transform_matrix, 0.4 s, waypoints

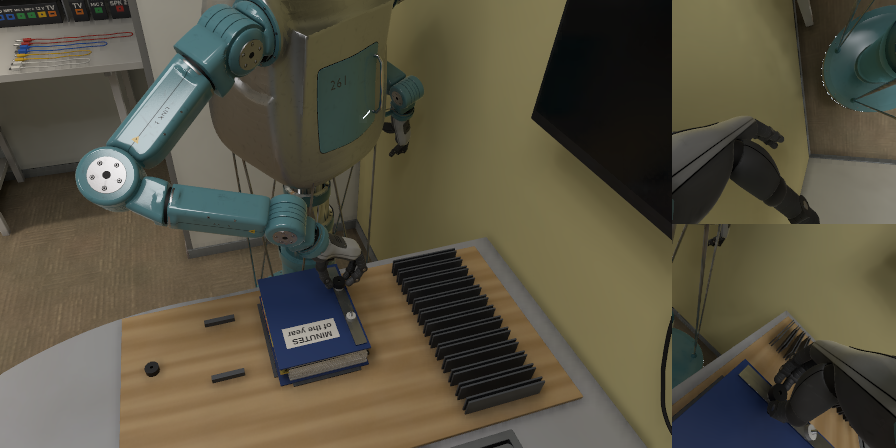R 307 -247 841, 0 -1 -100, 51 86 -1, 23, tips 13 27 124, 23 65 125, 6 65 125. L 15 318 785, -80 14 -59, -60 -29 75, 96, tips 15 12 123, 21 -106 124, 4 -106 125. Base. Camera 728 -795 1592, -47 59 -66, 77 63 2
right matrix: -0.860 0.510 -0.001 0.307 0.510 0.860 -0.007 -0.247 -0.002 -0.007 -1.000 0.841; gripper: 0.023; thumb: 0.013 0.027 0.124; index: 0.023 0.065 0.125; middle: 0.006 0.065 0.125
left matrix: 0.072 -0.598 -0.799 0.015 -0.946 -0.295 0.136 0.318 -0.316 0.746 -0.586 0.785; gripper: 0.096; thumb: 0.015 0.012 0.123; index: 0.021 -0.106 0.124; middle: 0.004 -0.106 0.125
base: 0.000 0.000 0.000

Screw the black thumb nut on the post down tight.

right matrix: -0.936 -0.353 0.004 0.308 -0.353 0.936 0.001 -0.248 -0.004 0.000 -1.000 0.843; index: 0.023 0.066 0.125
left matrix: 0.072 -0.600 -0.797 0.015 -0.946 -0.295 0.136 0.318 -0.316 0.744 -0.589 0.785
